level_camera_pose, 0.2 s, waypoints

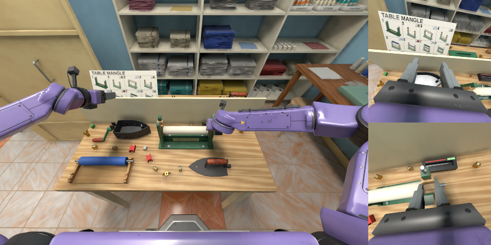R 146 539 420, 0 84 55, 100 0 0, 27. L -348 381 477, 10 57 81, 99 0 -12, 54. Base. Head 0 50. Camera 704, 0 77 64, 100 0 0
R537635355500584555600500500027 L413595369510557581599500488054 B500500500 E500500

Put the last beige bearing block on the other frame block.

R537635355500584555600500500038
